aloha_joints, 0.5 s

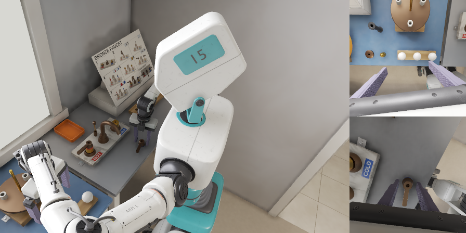R joints 82 52 -107 132 -109 76 -12, 308 -187 30, 0 0 -100, -100 -9 0, 53. L joints -32 121 35 111 114 -80 37, 404 338 231, 0 0 -100, 0 -100 0, 128. Torso joints 354. Base. Camera -2 649 1087, 14 -71 -69, -94 -32 14
[-0.566, 2.113, 0.619, 1.938, 1.989, -1.398, 0.639, 1.00, 1.438, 0.902, -1.866, 2.299, -1.903, 1.334, -0.214, 0.41, 0.354, 0.000, 0.000, 0.000]

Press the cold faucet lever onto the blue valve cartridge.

[-0.566, 2.113, 0.619, 1.937, 1.989, -1.397, 0.639, 1.00, 1.437, 0.903, -1.867, 2.298, -1.907, 1.331, -0.215, 0.10, 0.354, 0.000, 0.000, 0.000]
